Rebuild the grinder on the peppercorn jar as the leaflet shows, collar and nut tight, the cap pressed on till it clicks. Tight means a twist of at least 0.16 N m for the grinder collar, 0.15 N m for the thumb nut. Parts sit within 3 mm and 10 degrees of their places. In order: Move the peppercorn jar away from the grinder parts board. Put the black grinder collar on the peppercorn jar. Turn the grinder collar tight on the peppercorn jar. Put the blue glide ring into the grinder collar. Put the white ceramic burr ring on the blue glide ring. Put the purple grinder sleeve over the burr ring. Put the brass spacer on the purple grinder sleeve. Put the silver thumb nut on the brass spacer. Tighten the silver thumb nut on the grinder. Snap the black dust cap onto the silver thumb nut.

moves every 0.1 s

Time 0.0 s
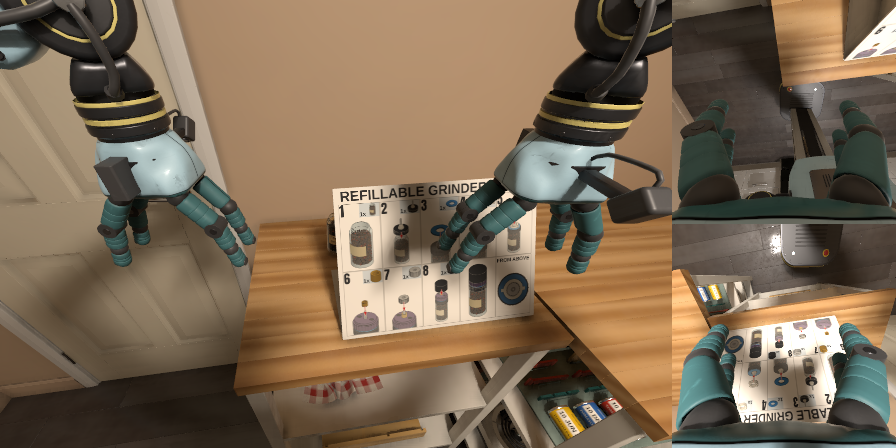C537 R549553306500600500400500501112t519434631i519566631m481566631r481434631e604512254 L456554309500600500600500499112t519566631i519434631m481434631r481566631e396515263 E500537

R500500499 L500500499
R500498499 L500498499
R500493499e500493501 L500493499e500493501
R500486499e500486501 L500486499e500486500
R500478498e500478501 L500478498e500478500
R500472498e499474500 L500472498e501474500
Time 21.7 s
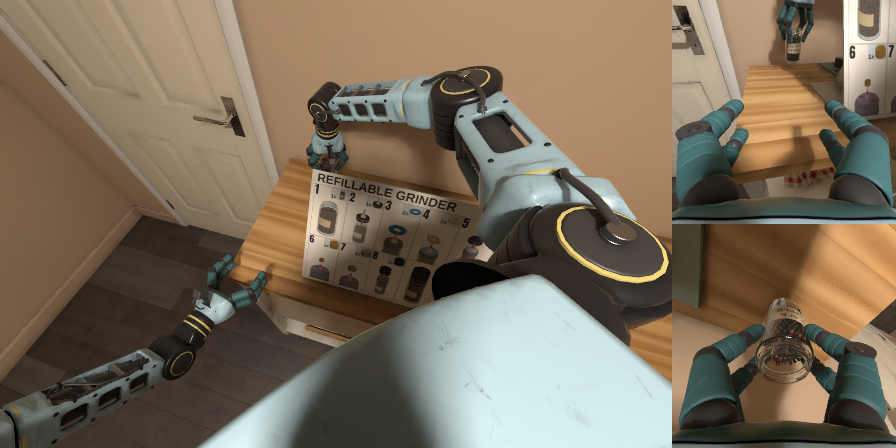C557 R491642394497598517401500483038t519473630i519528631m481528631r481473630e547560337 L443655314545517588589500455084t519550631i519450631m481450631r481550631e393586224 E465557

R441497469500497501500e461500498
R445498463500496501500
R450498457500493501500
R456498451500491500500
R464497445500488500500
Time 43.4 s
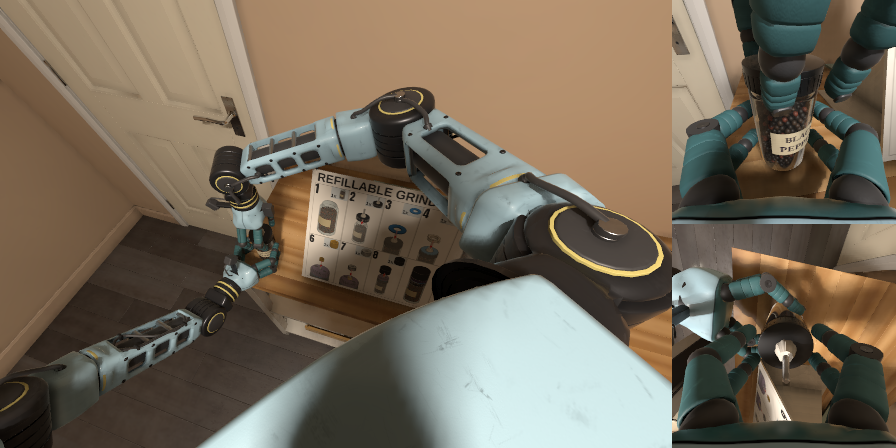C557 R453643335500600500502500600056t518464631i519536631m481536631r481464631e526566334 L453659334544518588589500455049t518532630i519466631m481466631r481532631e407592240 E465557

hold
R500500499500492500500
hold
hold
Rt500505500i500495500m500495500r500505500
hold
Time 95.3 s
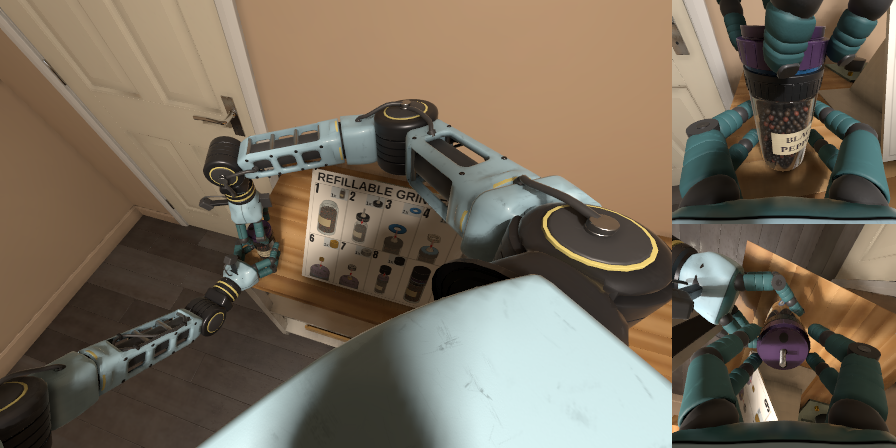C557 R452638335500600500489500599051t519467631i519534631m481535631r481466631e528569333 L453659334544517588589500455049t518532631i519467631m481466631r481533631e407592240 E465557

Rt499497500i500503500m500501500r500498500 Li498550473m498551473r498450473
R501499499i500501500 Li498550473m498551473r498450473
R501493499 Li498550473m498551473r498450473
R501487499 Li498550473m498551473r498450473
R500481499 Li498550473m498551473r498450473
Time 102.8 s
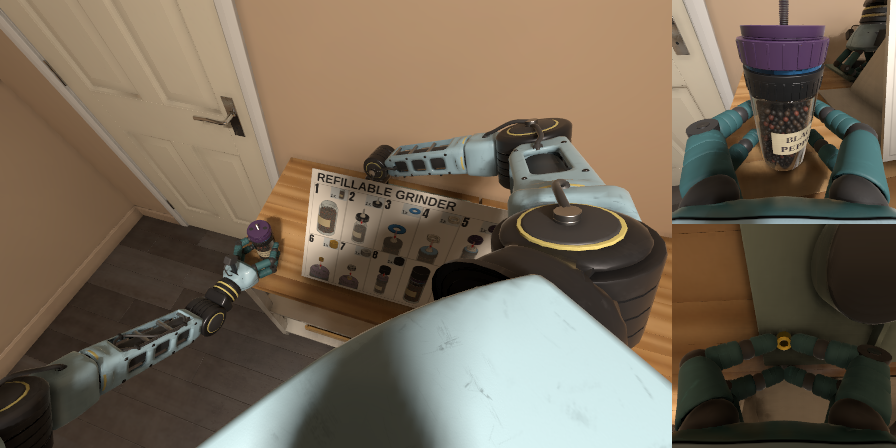C557 R527671365498600495595500468010t519487608i519513608m481507607r481493608e577573327 L452659334544517588589500455049t519532631i519467631m481466631r481533631e406592240 E465557

Rm500498499
R500498499i500496498
R500496499
R499489499
R499479499
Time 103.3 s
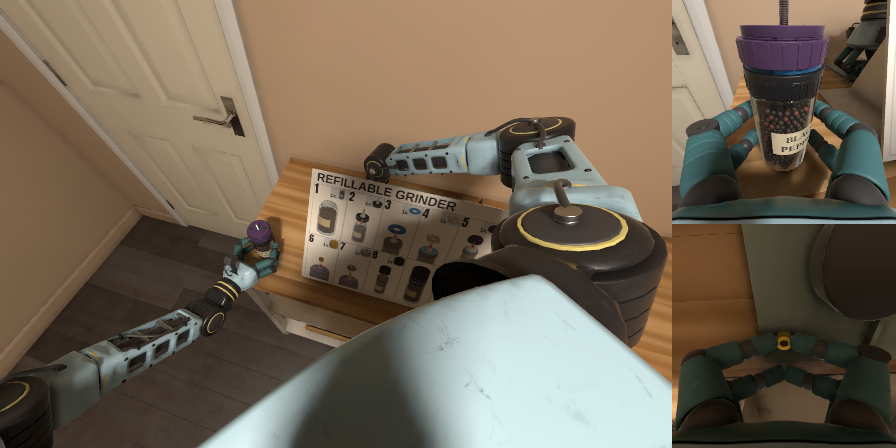C557 R527668365498600495595500468009t519487609i519513608m481507608r481494608e577572327 L452659334544517588589500455049t519532631i519467631m481466631r481533631e406592240 E465557

R493468500
R483460502
R470456503
R458457505
R451459505
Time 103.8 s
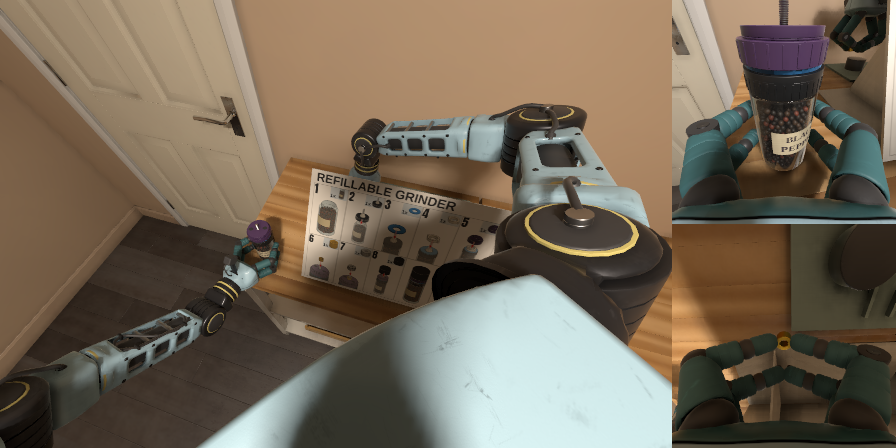C557 R516652367498600495595500468009t519487609i519513608m481507608r481494608e577568328 L452659334544517588589500455049t519532631i519467631m481466631r481533631e406592240 E465557

R447460506
R447461506
R447461506e460493515
R447461506
R447461506
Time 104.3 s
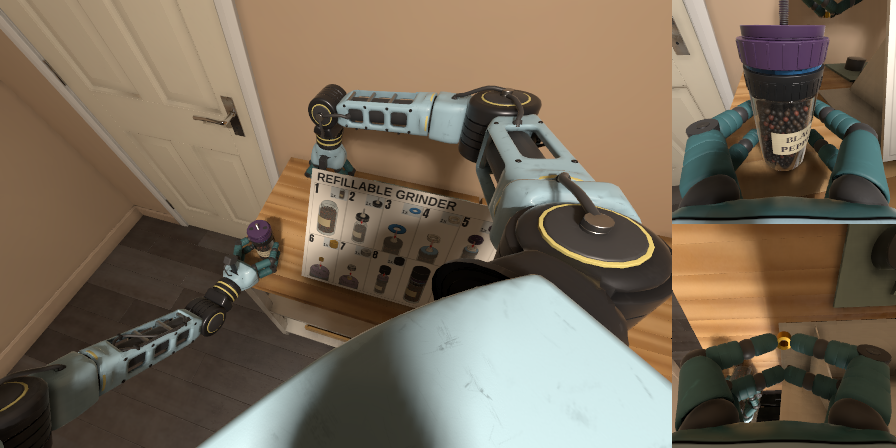C557 R494634370498600495595500468009t519487609i519513608m481507608r481494608e562566335 L452659334544517588589500455049t519532631i519467631m481466631r481533631e406592239 E465557

R447461505500500500500
R447461504
R446462501
R445465496
R446472486
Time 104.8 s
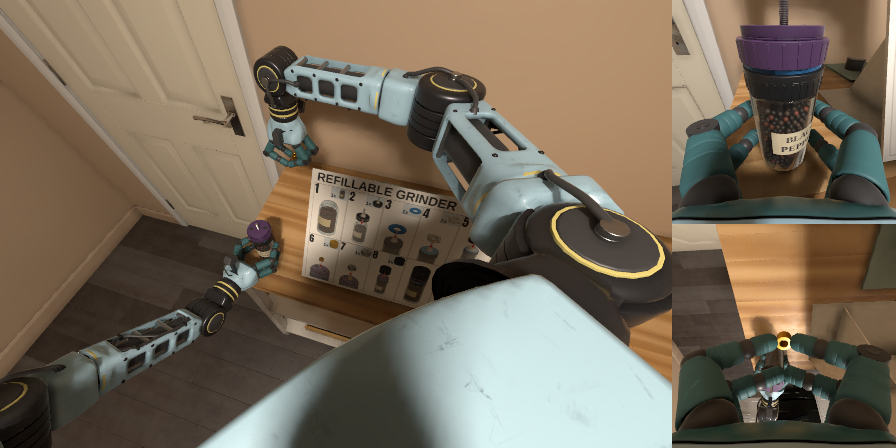C557 R470618371499600494595499468009t519487609i519513608m481507608r481494608e540561337 L453659334544517588589500455049t519532631i519467631m481466631r481533631e406592239 E465557

R449481472
R457494459
R468506449
R478517444
R486523441
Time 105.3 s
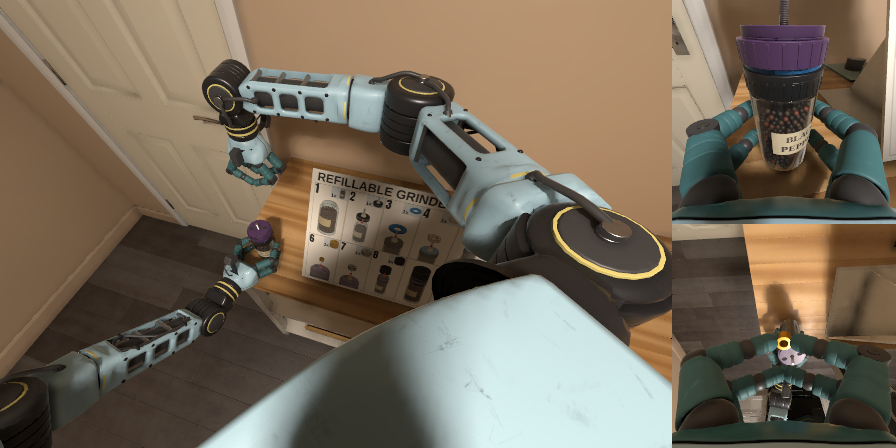C557 R454619352499600495595500468009t519487609i519513608m481507608r481494608e529561335 L453659334544517588589500455049t519532631i519467631m481466631r481533631e407592239 E465557

R490526441
R492526442
R494527450
R496526464
R498521478
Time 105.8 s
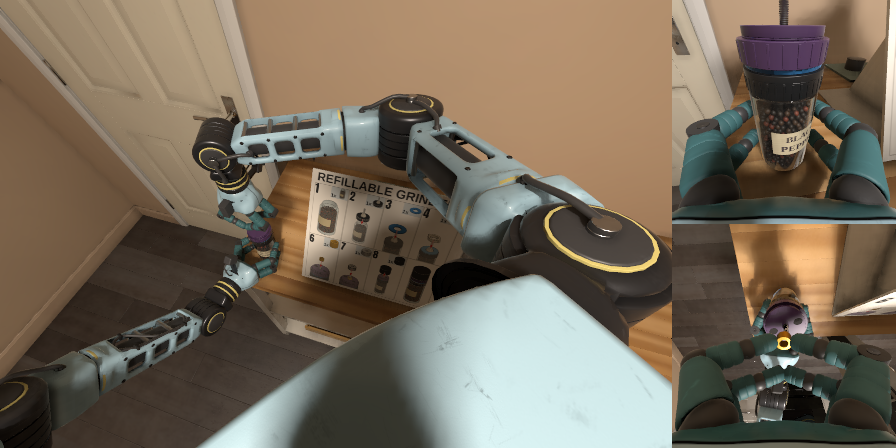C557 R451630332499600495595500468009t519487609i519513608m481507608r481494608e528567334 L453659334544517588589500455049t519532631i519467631m481466631r481533631e407592240 E465557

R499512490
R500505496
Rt500503498i500497499m500497499
hold
hold
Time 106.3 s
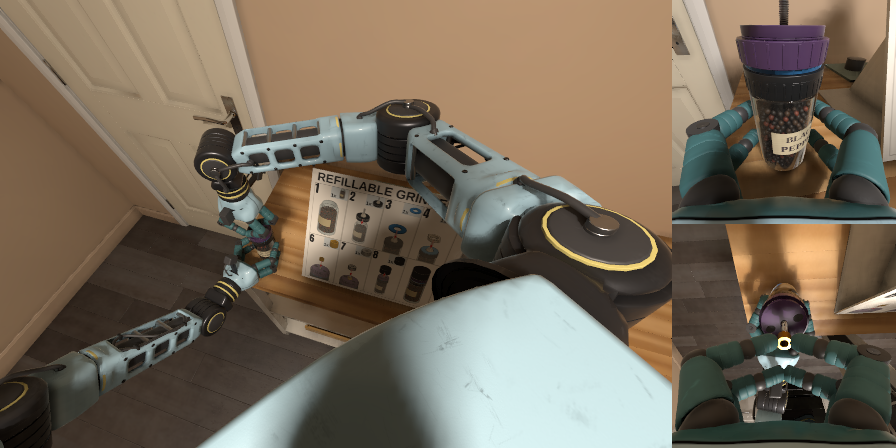C557 R451633330499600495595500468009t519488608i519513609m481506608r481493608e528569333 L453659334544517588589500455049t519532631i519467631m481466631r481533631e407592240 E465557

R501503500
R502506501
R502511501
R502513500
R501514499
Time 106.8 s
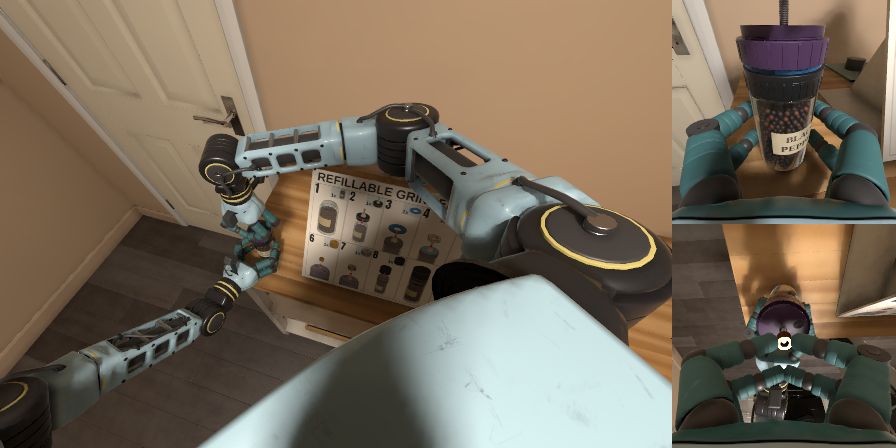C557 R451636331499600495595500468009t519488608i519513609m481506608r481493608e528570333 L453659334544517588589500455049t519532631i519467631m481466631r481533631e407592240 E465557

R501513499
R500509500
hold
hold
hold
Rt500501499i500498499m500499499r500501499
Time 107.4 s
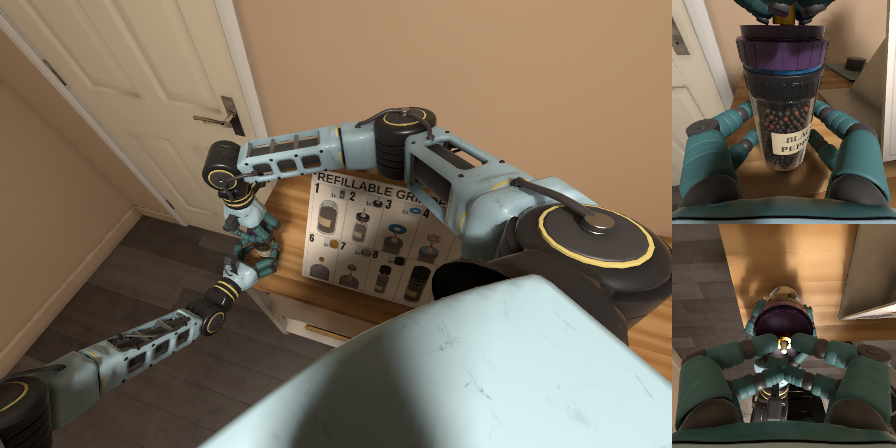C557 R451639331499600495595500468009t519488608i519513609m481506608r481493608e528572333 L453659334544517588589500455049t519532631i519467631m481466631r481533631e407592240 E465557

R501499499t500501500i500500501m500499500r500499500
Rt500498500i500502500m500502500r500498500
Rt500496500i500505500m500505500r500496500
Rt500489500i500511500m500515500r500487500
Rt500487501i500512501m500516501r500485501
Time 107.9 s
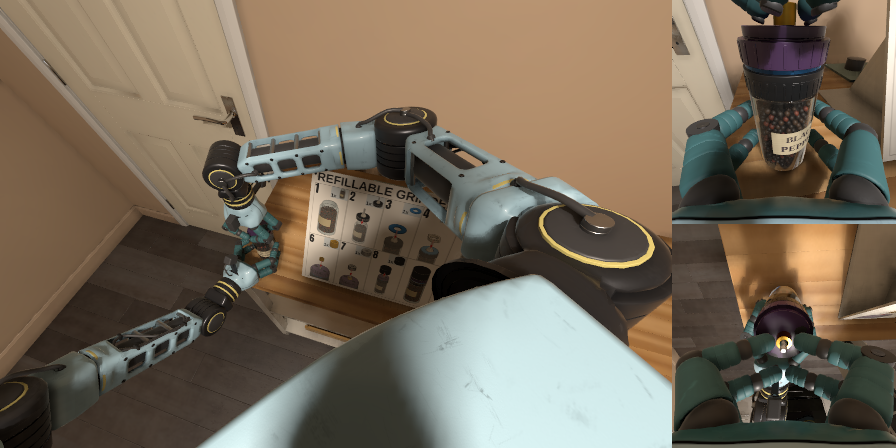C557 R451639331499600495595500468018t519483608i519518609m481511608r481489608e528572333 L453659334544517588589500455049t519532631i519467631m481466631r481533631e407592240 E465557

Rt500492501i500507500r500487501
R500498499i500504500
R500488499i500502500m500504500
R500475500i500501500m500502500
R502459501i500499500
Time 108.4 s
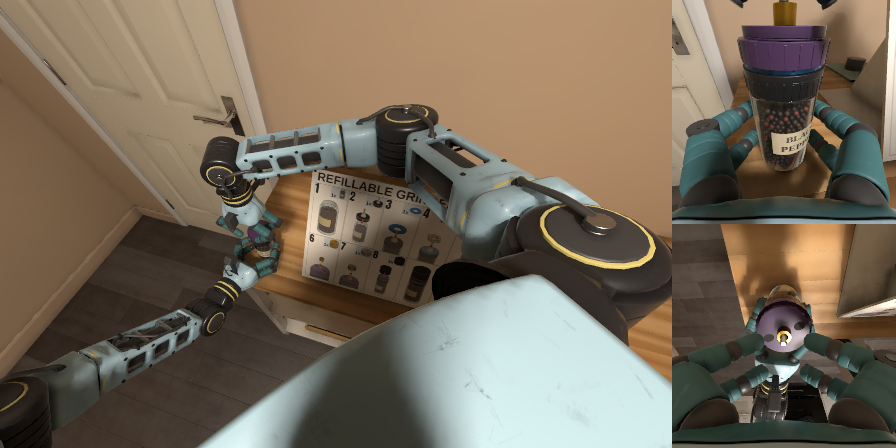C557 R451636330498600495595500468034t519475609i519525609m481524609r481476609e528570333 L453659334544517588589500455049t519532631i519467631m481466631r481533631e407592240 E465557

R505448502500501500500
R515444505500503500500
R527446510500505500500
R541454515500507499500
R550462519499509499500
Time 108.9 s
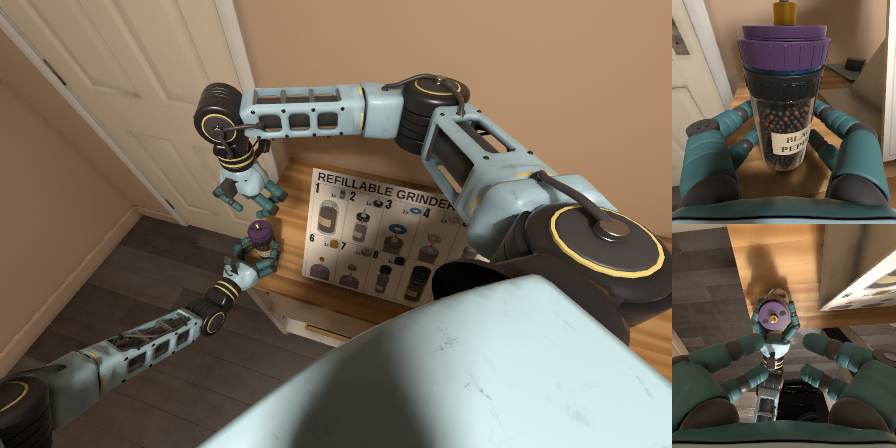C557 R459614334497600496593501463033t519475609i519524609m481524609r481476609e537561337 L453659334544517588589500455049t519532631i519467631m481466631r481533631e407592240 E465557

R555468521499510499500
R557471522499510499500
R558472522500510499500
R558473521500511499500
R559475522499511499500e550487489
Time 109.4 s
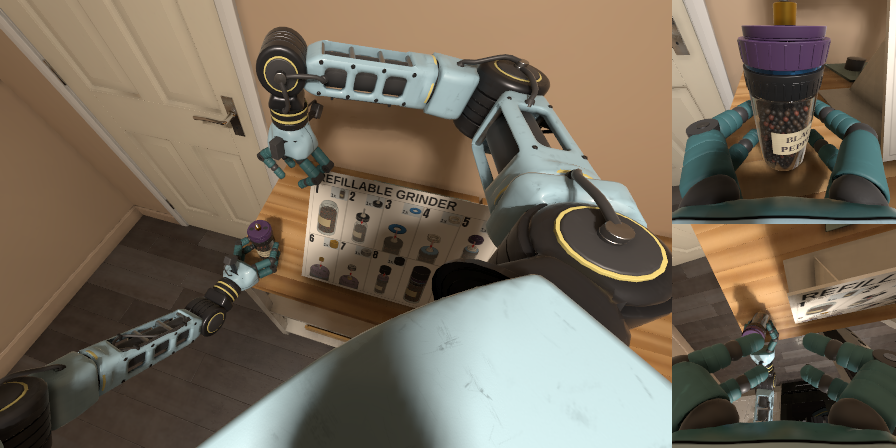C557 R483601343496600496586501450033t519475609i519524609m481524609r481476609e560556336 L453659334544517588589500455049t519532631i519467631m481466631r481533631e406592239 E465557

R559478522499511499500 Lt499468490i501550473m501551473r501450472
R560483523499511499500 Li501550473m501551473r501450472
R561490522500511499500 Li501550473m501551473r501450472
R562501523500511499500 Li501550473m501551473r501450472
R561511522500511499500 Li501550473m501551473r501450472
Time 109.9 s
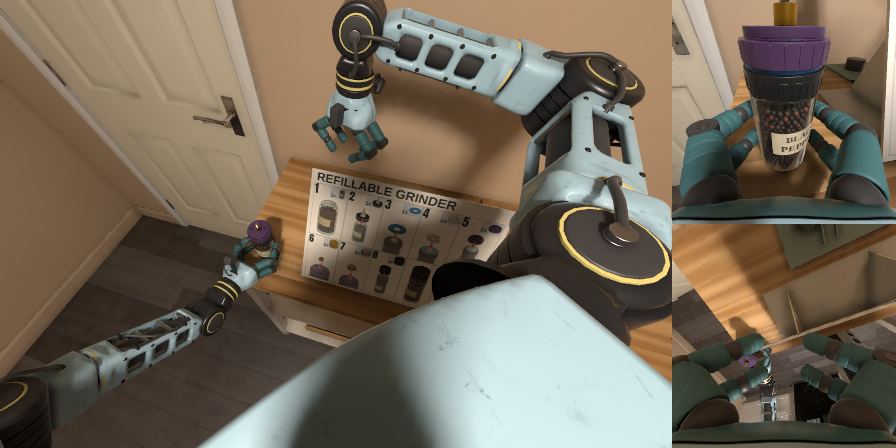C557 R509595353495600496577501436033t519475609i519524609m481524609r481476609e581553328 L452659334544517588589500455049t518532631i519467631m481466631r481533631e406592240 E465557

R558522522500511499500 Li501550473m501551473r501450472
R555530520500510499500 Li501550473m501551473r501450472
R551537519500510499500 Li501550473m501551473r501450472
R547542517500509499500 Li501550473m501551473r501450472
R545544516500509499500 Li501550473m501551473r501450472
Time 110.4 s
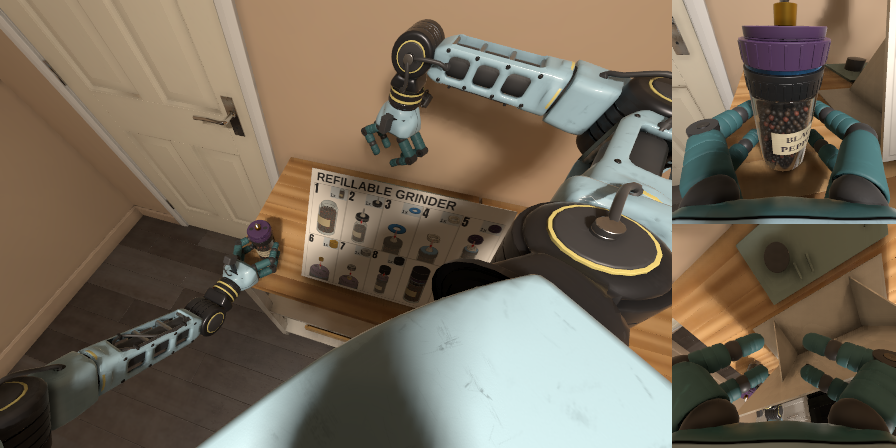C557 R532608362495600496566500425033t519475609i519524609m481524609r481476609e595553317 L452659334544517588589500455049t518532631i519467631m481466631r481533631e406592240 E465557

R544546516501508499500
R544546516501508499500
R545546515501508499500
R544546515501508500500
R544546516501508500500
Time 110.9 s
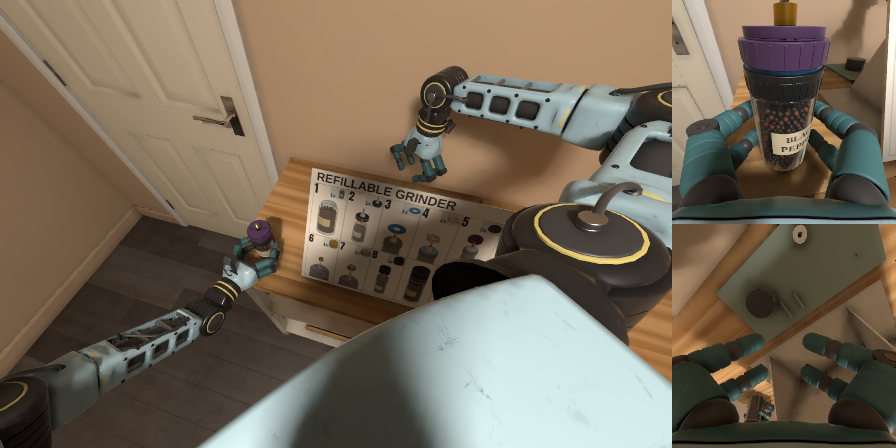C557 R551628369495600496557499418032t519475609i519524609m481524609r481476609e599553313 L452659334544517588589500455049t518532631i519467631m481466631r481533631e406592240 E465557

R544546516501508500500
R543546516501508499500
R542546515501508499500
R538545514501507499500
R528540510501505500500
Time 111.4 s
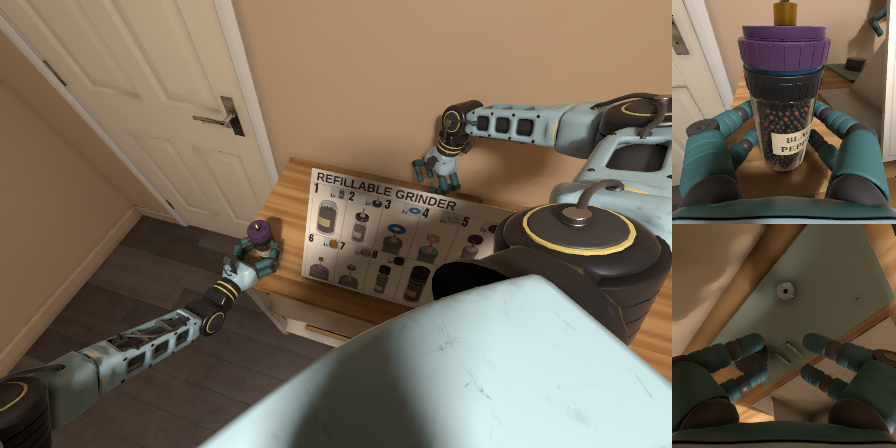C557 R570649376495600496547499412032t519475609i519524609m481524609r481476609e596557315 L452659334544517588589500455049t518532631i519467631m481466631r481533631e406592240 E465557

R516534505502503500500
R506522502
hold
hold
hold
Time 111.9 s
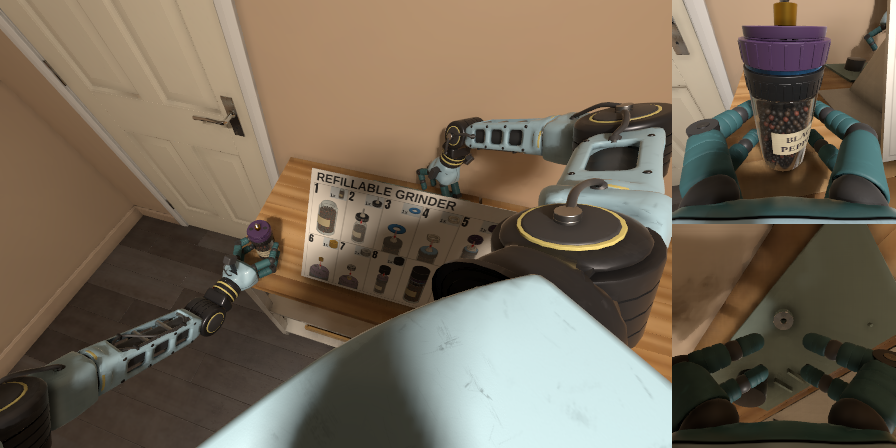C557 R574658378495600498544500410032t519475609i519524609m481524609r481476609e594561317 L452659334544517588589500455049t518532631i519467631m481466631r481533631e406592240 E465557

hold
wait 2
R498499499
hold
R498499498
hold
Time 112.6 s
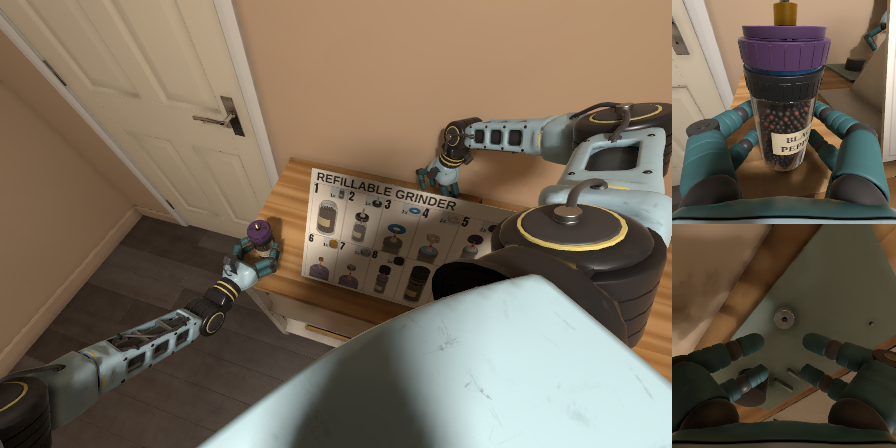C557 R574658378495600498545500410032t519475609i519524609m481524609r481476609e594561317 L452659334544517588589500455049t518532631i519467631m481466631r481533631e406592240 E465557

hold
hold
R500507499
R500515500
R501521500e488508510
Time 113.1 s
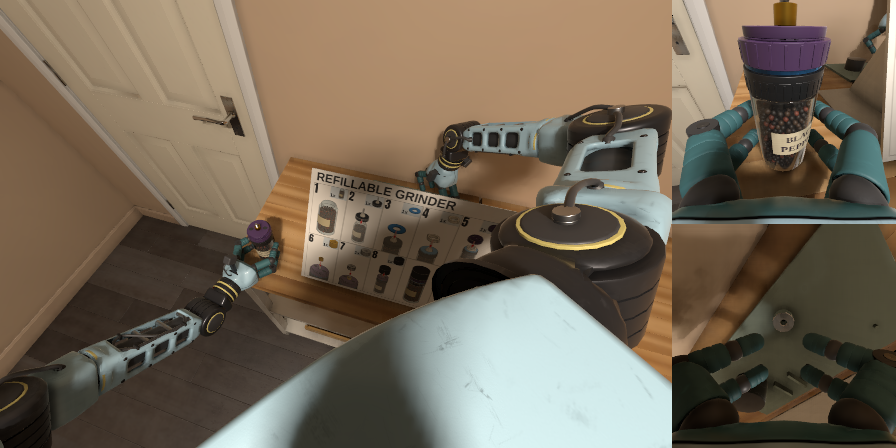C557 R574661378495600498544500410032t519475609i519524609m481524609r481476609e593562318 L452659334544517588589500455049t518532631i519467631m481466631r481533631e406592240 E465557

R501523500e487510510
R501522499500500499500
R501521498
R501514499
R500507499
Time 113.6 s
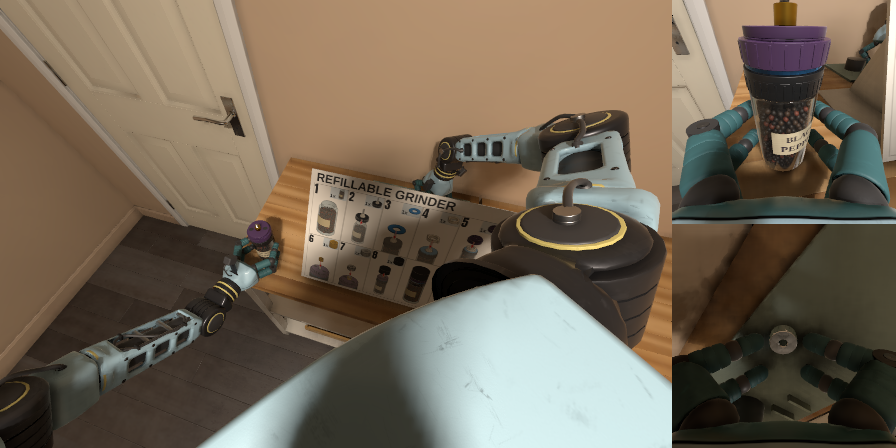C557 R574670378496600497544499410032t519475609i519524609m481524609r481476609e588566321 L452659334544517588589500455049t518532631i519467631m481466631r481533631e406592240 E465557

hold
hold
Rt500505500i500495500m500495500r500505500
hold
Rt500505500i500495500m500495500r500505500
Rt500505500i500495500m500495500r500505500
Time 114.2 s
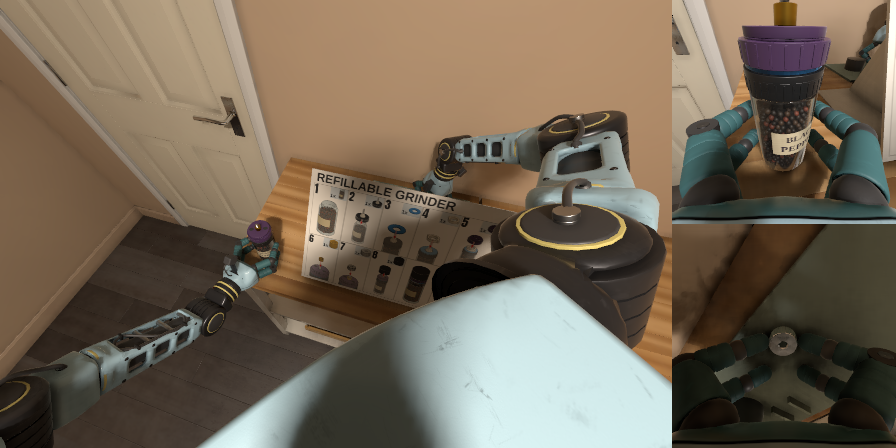C557 R575670378496600498544500410023t519480609i519520609m481520609r481480609e588567321 L452659334544517588589500455049t518532631i519467631m481466631r481533631e406592240 E465557

Rt500505500i500495500m500495500r500505500
Rt500499500i500500501m500495500r500505500
Ri500501500m500495500r500505500
Rt500498500m500495500r500505500
Rm500495500r500505500
